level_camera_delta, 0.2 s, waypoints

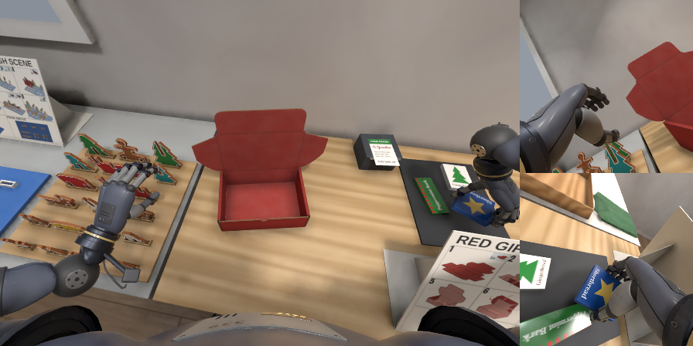R 595 551 271, 0 100 0, 78 0 -62, 81, tips 15 -3 125, 21 93 126, 4 92 125, -12 91 122, -27 91 109. L -254 450 280, 28 50 82, -16 86 -48, 55, tips 15 -12 124, 21 -82 125, 4 -82 125, -13 -82 122, -28 -84 109. Base. Head 0 56. Camera 1448, 0 82 57, 100 0 0

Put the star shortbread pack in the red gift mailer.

R468488508500481500485t499509501i500500501m500494499r500498500l500501500 L500500500500500500501i500500500r500500500l500500500 B500500500
